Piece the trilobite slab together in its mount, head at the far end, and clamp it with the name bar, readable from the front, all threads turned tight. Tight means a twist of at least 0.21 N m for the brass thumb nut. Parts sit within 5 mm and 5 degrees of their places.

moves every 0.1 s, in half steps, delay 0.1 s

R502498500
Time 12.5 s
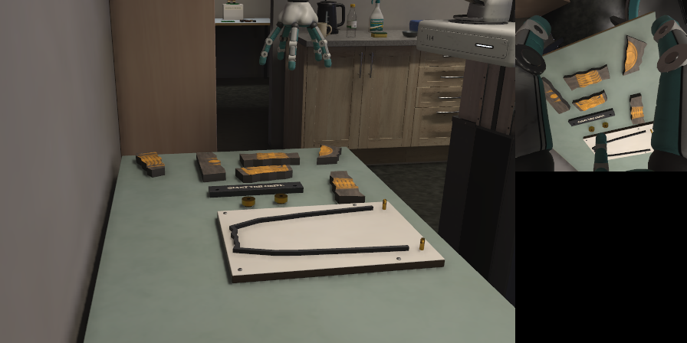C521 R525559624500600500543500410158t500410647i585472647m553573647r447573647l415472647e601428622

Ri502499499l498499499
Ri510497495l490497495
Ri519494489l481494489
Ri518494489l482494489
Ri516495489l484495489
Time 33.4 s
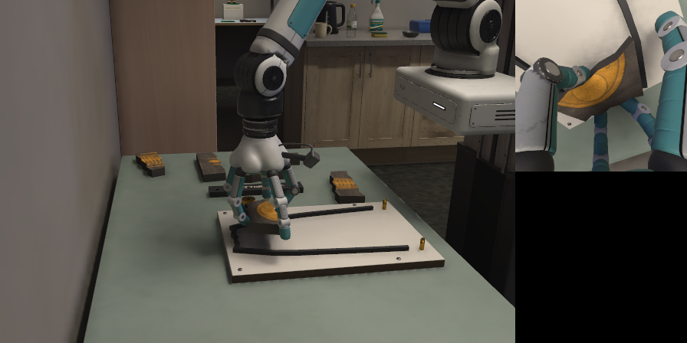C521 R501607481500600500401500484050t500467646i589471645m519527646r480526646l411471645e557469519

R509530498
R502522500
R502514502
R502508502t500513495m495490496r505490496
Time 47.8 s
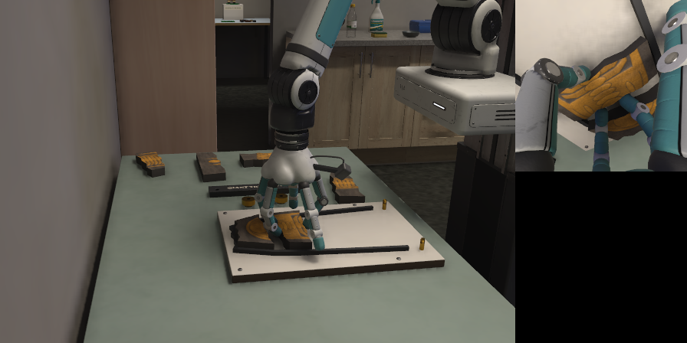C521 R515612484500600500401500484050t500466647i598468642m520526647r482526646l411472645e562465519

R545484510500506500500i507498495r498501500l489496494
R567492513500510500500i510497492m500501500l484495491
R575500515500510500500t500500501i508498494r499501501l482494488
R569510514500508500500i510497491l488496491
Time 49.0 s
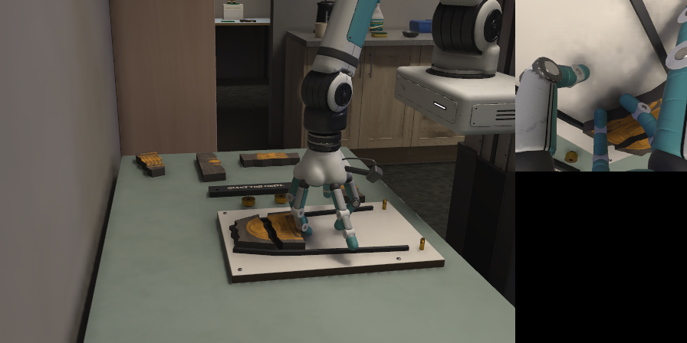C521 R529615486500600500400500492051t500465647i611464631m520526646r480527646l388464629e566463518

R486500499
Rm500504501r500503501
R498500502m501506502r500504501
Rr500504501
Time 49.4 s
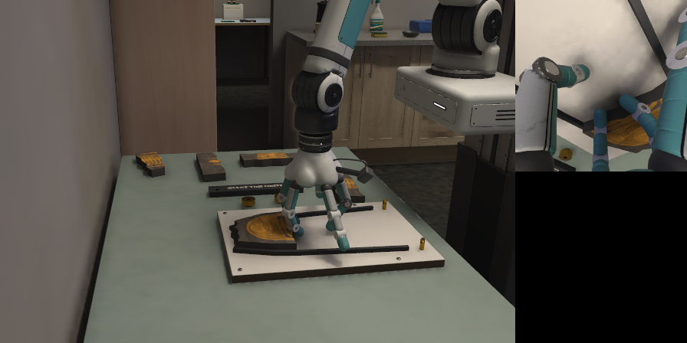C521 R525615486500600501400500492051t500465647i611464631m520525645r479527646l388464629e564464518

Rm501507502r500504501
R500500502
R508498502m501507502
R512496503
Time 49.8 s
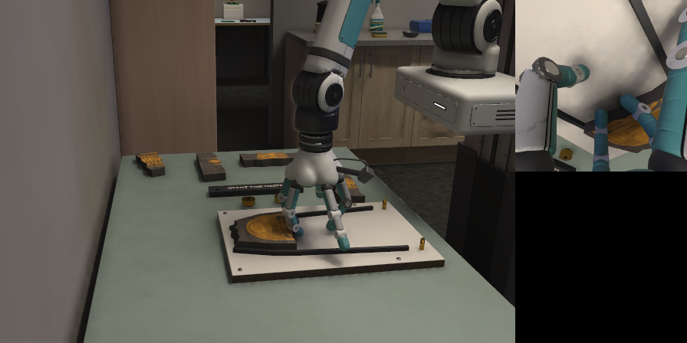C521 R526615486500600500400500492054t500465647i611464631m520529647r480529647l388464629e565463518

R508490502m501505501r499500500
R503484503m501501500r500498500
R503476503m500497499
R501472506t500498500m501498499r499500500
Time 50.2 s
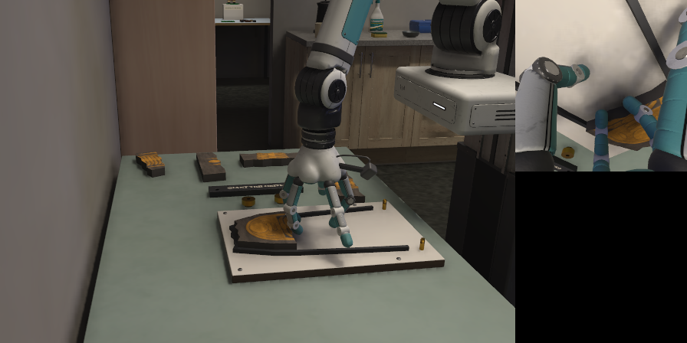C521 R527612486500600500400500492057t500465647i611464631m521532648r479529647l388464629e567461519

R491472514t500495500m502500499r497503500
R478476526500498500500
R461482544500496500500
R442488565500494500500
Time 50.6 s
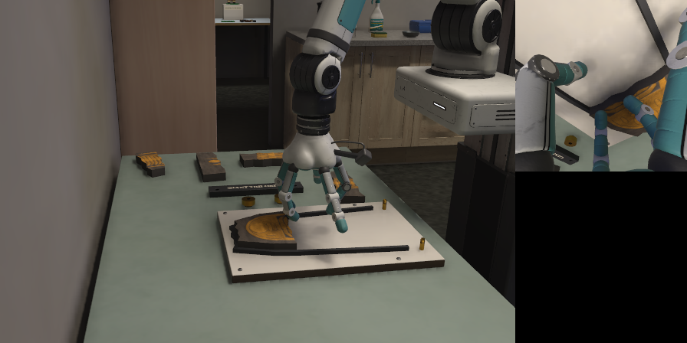C521 R522607491500600500400500490063t500460647i611464631m523532647r477532647l388464629e567459524

R428492580500492500500
R423492587500490502500
R420492590500490502500
R418494590502492500500
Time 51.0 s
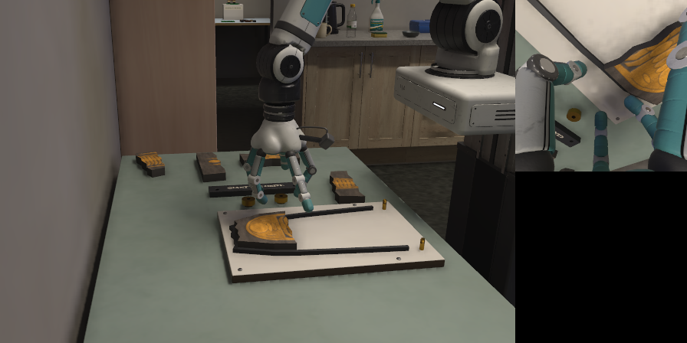C521 R506606509500600500401500484063t500460647i611464631m523532647r477532647l388464629e560460534

R418494590502492500500
R418494590502490502500
R418496590500490502500
R418498588500492500500
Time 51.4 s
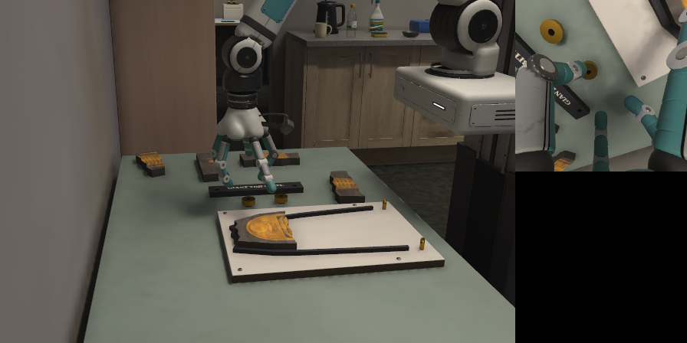C521 R488605528500600500403500477063t500460647i611464631m523532647r477532647l388464629e552464543

R420498590502492500500
R420498590502490502500
R420500588500490502500
R418502588500492500500
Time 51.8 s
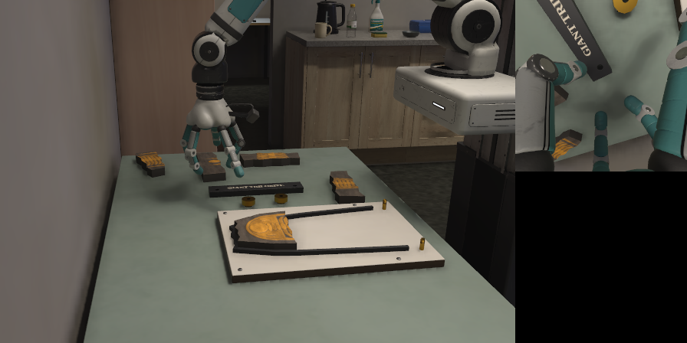C521 R470605547500600500405500470063t500460647i611464631m523532647r477532647l388464629e543471552

R418502590502492500500
R418504590502492502500
R420504588502490502500
R420506588500490502500
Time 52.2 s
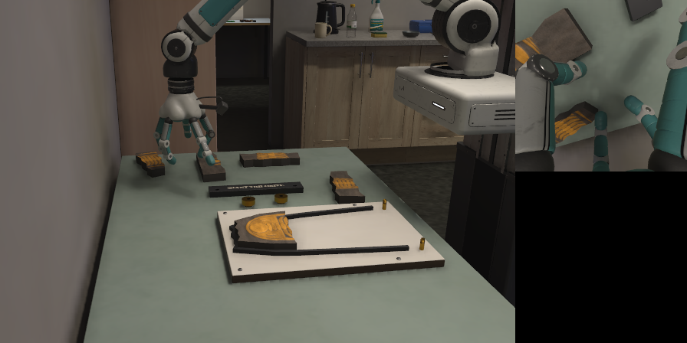C521 R454606564500600500406500465063t500460647i611464631m523532647r477532647l388464629e537480559

R418506588500492502500
R423508585502492500500
R437506570502492500500
R451506552502494502500
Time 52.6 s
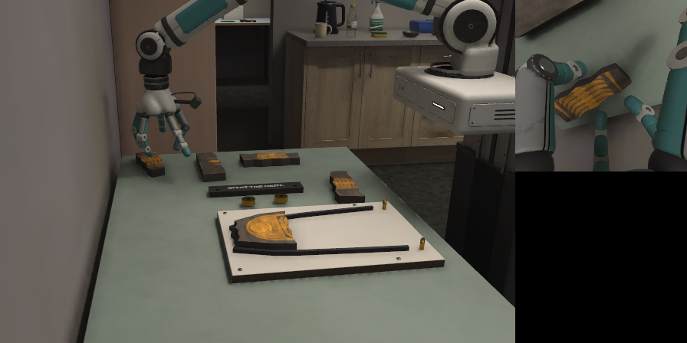C521 R436608584501600500409501458063t500460647i611464631m523532647r477532647l388464629e527502570

R468506534
R483506521
R494502509
hold
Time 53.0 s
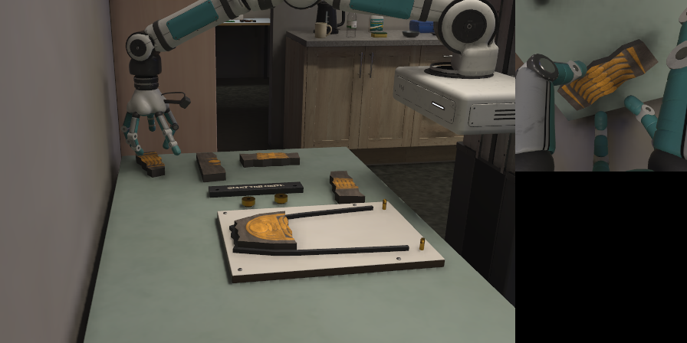C521 R431610590500600500410500457063t500460647i611464631m523532647r477532647l388464629e525511572

hold
hold
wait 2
R503498497
hold
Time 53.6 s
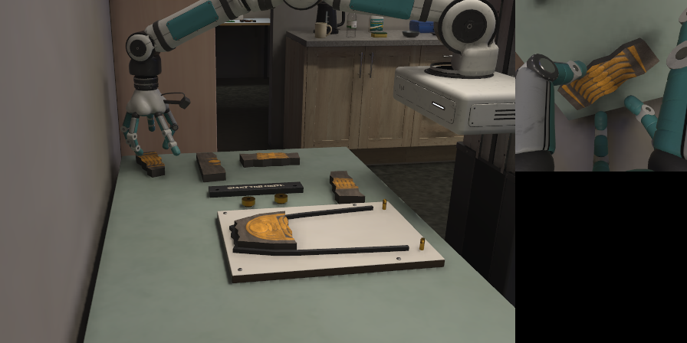C521 R431610590500600501410500457063t500460647i611464631m523532647r477532647l388464629e525510572

hold
hold
R502514500498498500500
R502530498
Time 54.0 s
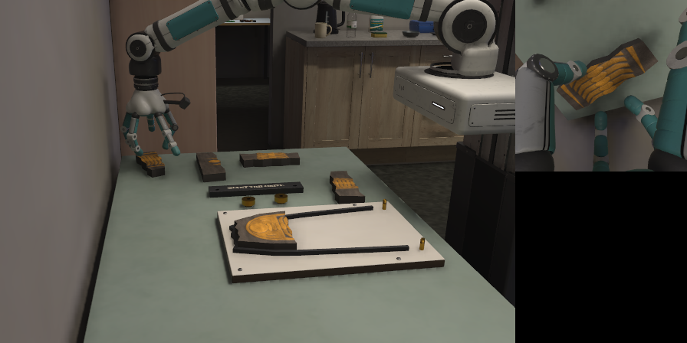C521 R431610589500600500410500457063t500460647i611464631m523532647r477532647l388464629e525511572

R502536498500498500500
R502532498t500503500m499498500r502498500
R502524500t500506500m497496500r504495500
R504516501m497496500
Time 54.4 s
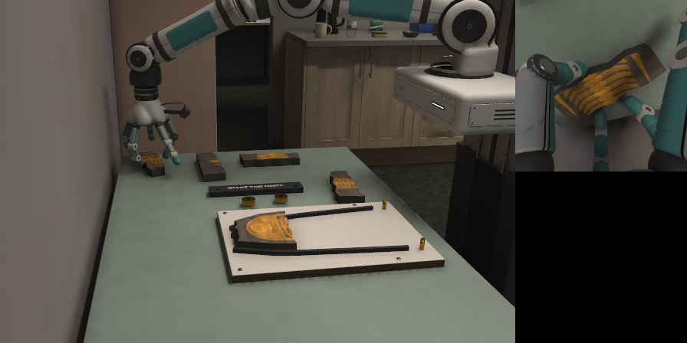C521 R431617589500600500410500455061t500461647i611464631m523531647r477531647l388464629e524517572

Rt500506500m497496500r504495500
Rt500506500m497496500r504495500
Rt500501499m497496500r501499499
Rt500505498i501499499m498497499r503496498
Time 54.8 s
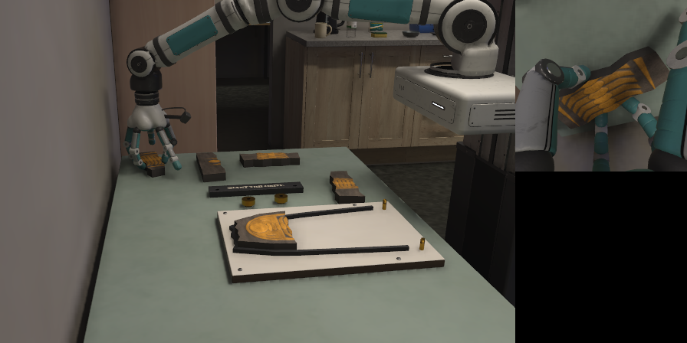C521 R431619589500600500410500455051t500466647i611464631m520527647r481527647l388464629e524517572

Rt500512495i499500501m495492496r506491495l502501503
Rt500519492i496501504m492488493r509486493l505502504
Rt500519491i493502506m491487493r510486493l506502505
Ri493502506l506502505
R502490500t500518492i494502505r508486494l506502505
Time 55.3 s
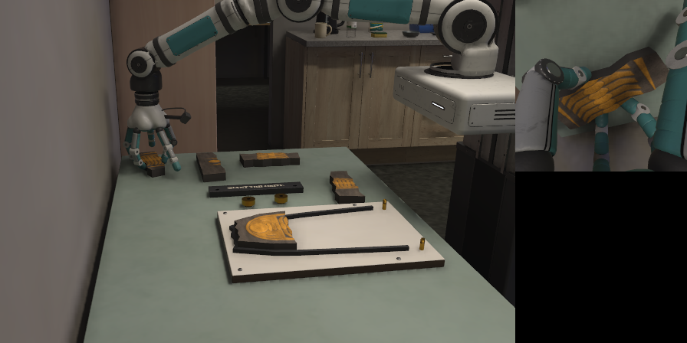C521 R431619589500600500410500455048t500468646i606465635m519527646r482527646l393465634e524517572

R502480500i495502504m492487494l506502504
R502460500i496501503l506502504
R502446498i497501502l506502504
R502444498l507502504
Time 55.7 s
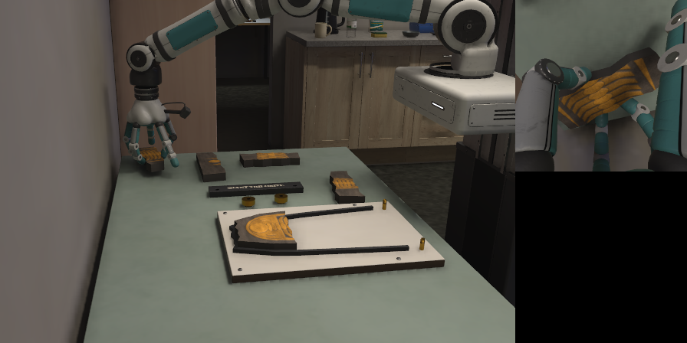C521 R431613589500600500410500455048t500468646i601467640m518527646r482526646l400468639e525512572

R502456498
R502474500i498501501r508485493l507502504
R502490500
Ri497501502m493486494l505501503
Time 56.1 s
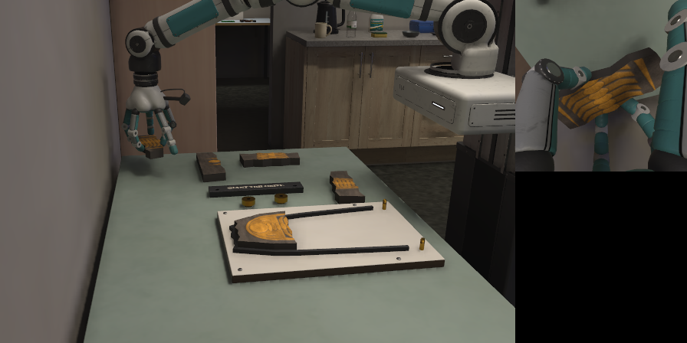C521 R431607589500600500410500455048t500468646i598468641m518527646r481526646l407470643e526509572

Ri496501502l504501502
B499500500
B490500500
Ri497501501r508485494 B475500500
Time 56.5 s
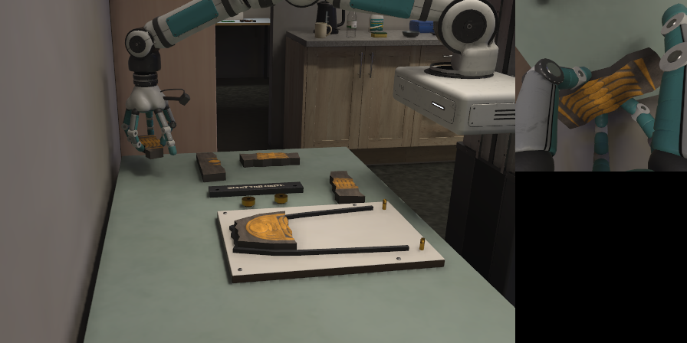C521 R432608589500600500410500455048t500468646i594469643m518527646r481526646l411471645e527509572

B460499501
Ri497501501 B454499501
Ri497501501 B459499500
B473499500
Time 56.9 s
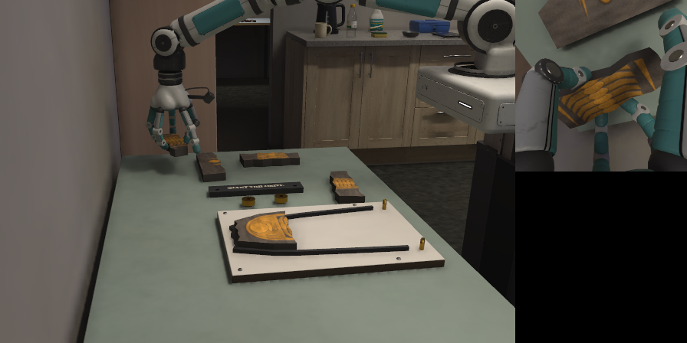C521 R451606593500600500410500455048t500468646i590471644m518527646r482526647l411471645e544508575

B490499500
hold
hold
hold
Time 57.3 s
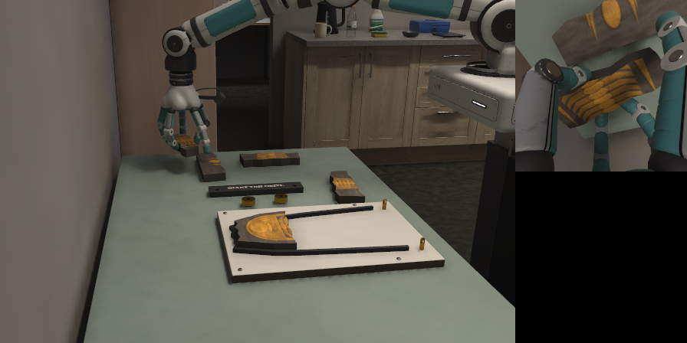C521 R451608593500600500411500455048t500468646i589471645m518527646r482526647l411471645e546510576

hold
R508490502
hold
hold
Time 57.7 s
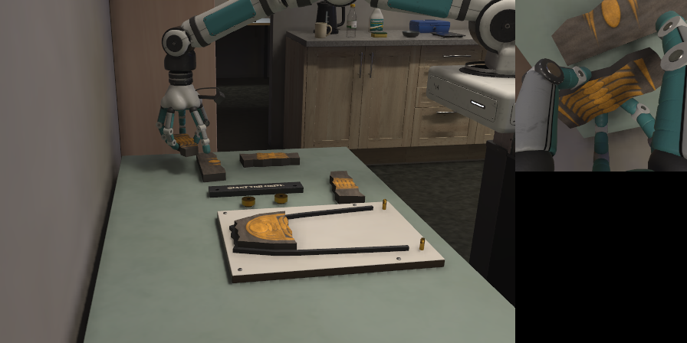C521 R452607593500600500411500455048t500468646i589471645m518527646r482526647l411471645e547509576

R510492490500492500500
R520486476500480500500
R536482451500464500500m494486494
R551484430500448500500
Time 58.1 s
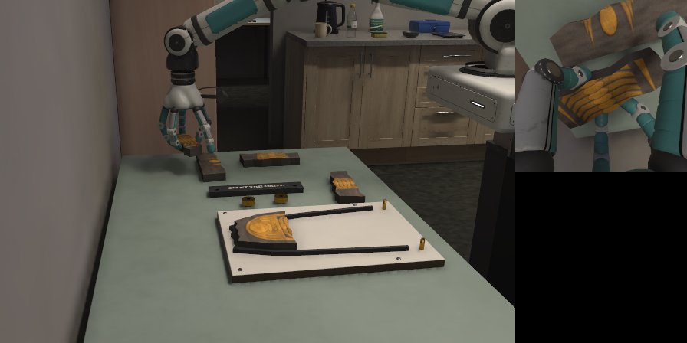C521 R456606588500600500418500443048t500468646i589471645m519527646r482526647l411471645e548501573

R563486412500434500500
R571488404500426500500
R575488398500422500500
R575488398500420500500
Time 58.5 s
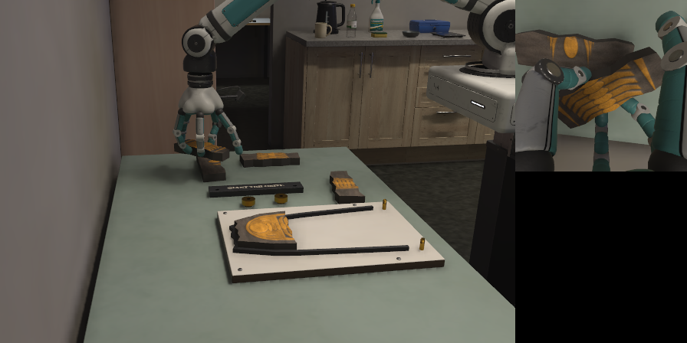C521 R470604567499600500458500409048t500468646i589471645m519526646r482526647l411471645e555484563

R574490400500420498500
R574492400498422498500
R574494400498422498500
R574496400500422500500
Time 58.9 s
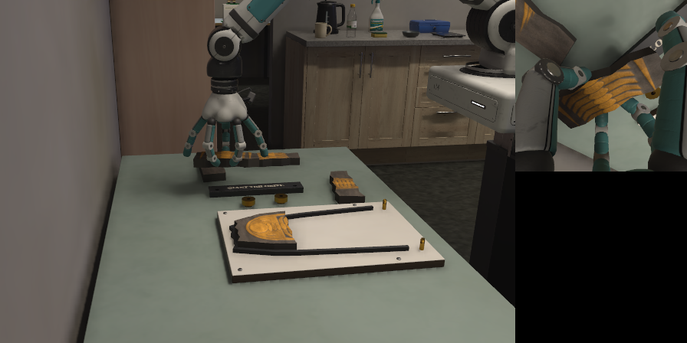C521 R485603545500600500516500401048t500468646i589471645m519526646r482526647l411471645e563474553

R574496400500422500500
R574496400498422500500
R574498400498422498500m494486494r507484493
R574500400498422498500
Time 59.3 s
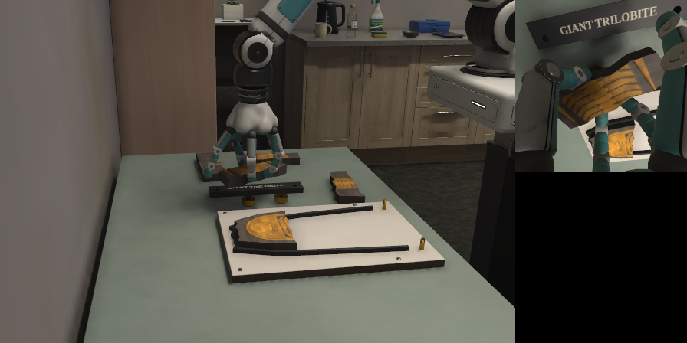C521 R501603523500600500568500427048t500468646i589471645m519526646r482526647l411471645e570468543

R574502402498422500500
R572502402498422500500
R574504402500420500500
R571504404500424500500
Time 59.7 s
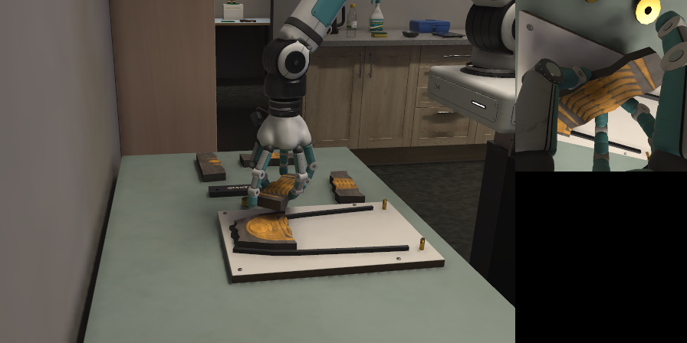C521 R516605501500600501598500478048t500468646i589471645m519526646r482526647l411471645e577465532

R562504418498436500500
R549506437498448500500
R532506460498464500500
R520506476498480500500
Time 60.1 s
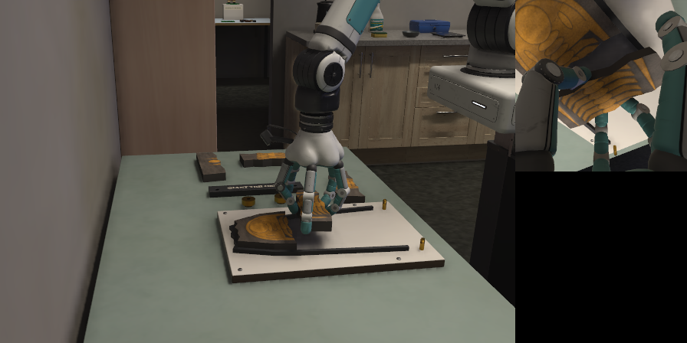C521 R527607486500600500598500518048t500468646i589471645m519526646r482526647l411471645e581466524

R509502490498492500500
hold
hold
hold
hold
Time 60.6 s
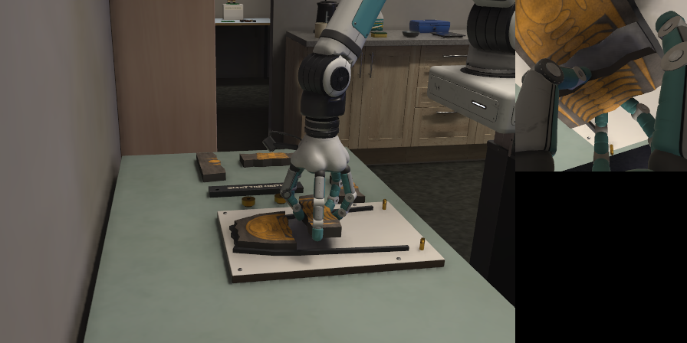C521 R528608484500600500598500521048t500468646i589471645m519526646r482526647l411471645e581466523

hold
R501496504
R501496506
hold
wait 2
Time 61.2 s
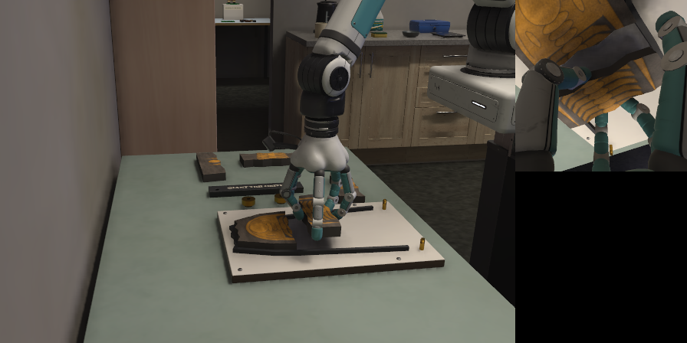C521 R528608485500600500598500521048t500468646i589471645m519526646r482526647l411471645e581466523

R502510502
R500524502
R500528502
R502522500500500500500
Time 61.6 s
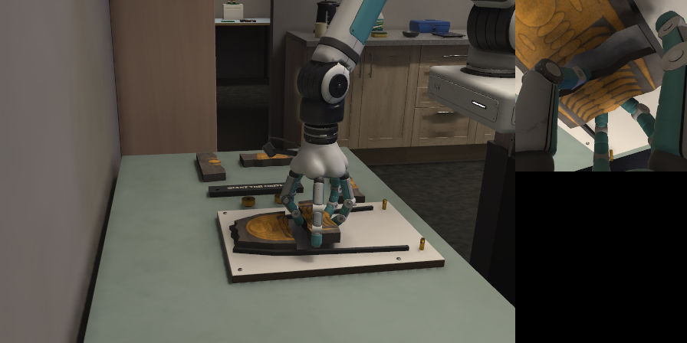C521 R527612485500600500598500521048t500468646i589471645m519526646r482526647l411471645e578469522

R503512503
R502506502t500514495m496489496r505488495
R502502502t500505499m499496499r502496499
R502500502t500500499m500501500r500501500
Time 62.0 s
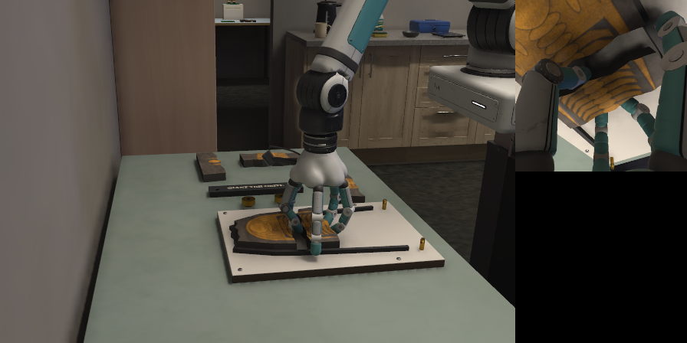C521 R528615485500600500598500521049t500467647i589471645m519526646r482526647l411471645e577471521

Rt500500499
R502496502t500500499m500501500r499500500
R502486502t500499500m501500500r499500500
R503478503t500498500i502500499m502502500r498502500l498500499
R509474504t500497500r498503500
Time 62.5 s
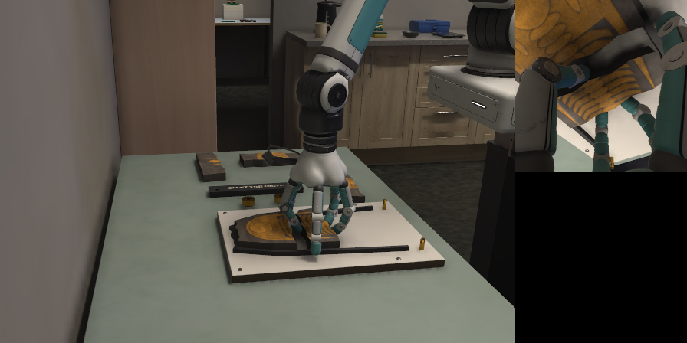C521 R528613485500600500598500521053t500465647i589471645m520528647r481528647l411471645e578469522

R521476505t500498500r498502500
R545484508i509497495l491497495
R567492513i515495491l485495491
R576500516r500500499l484495490
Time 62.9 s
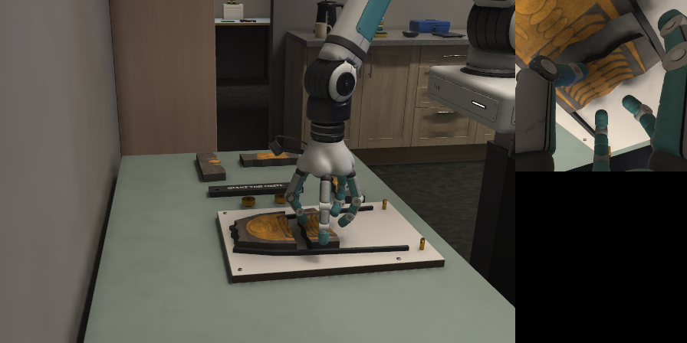C521 R534610486500600500598500521058t500463647i594470642m521530647r479530647l406470642e584464523

R571508514i510496493l486495490
R545520510i508497494l491497493
R519526506i507497494l495498495
R498520502i506498495l498499498
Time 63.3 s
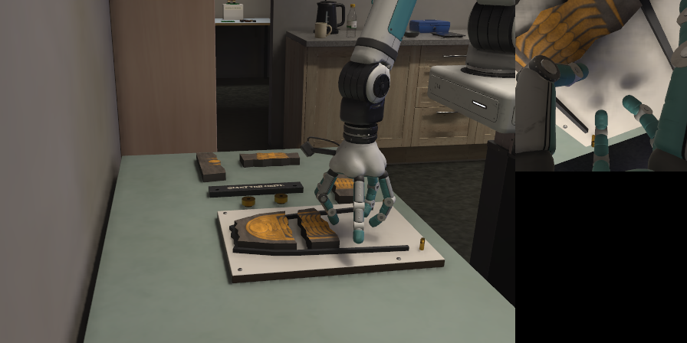C521 R546613488500600500598500521058t500463647i608465633m521530647r479530646l389464631e586463522

R484508498l498499498
R472500498
R466498496
R468498495l499500499
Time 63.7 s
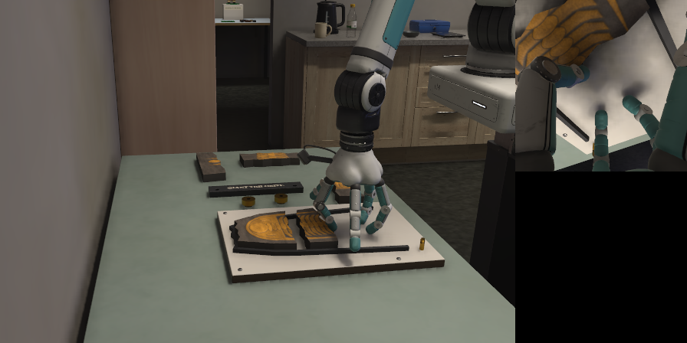C521 R542615487500600500598500521056t500466646i613463629m521530647r479530646l388463630e583466521

R476498497t500496501
R488498499
Rt500495501
Rt500494502
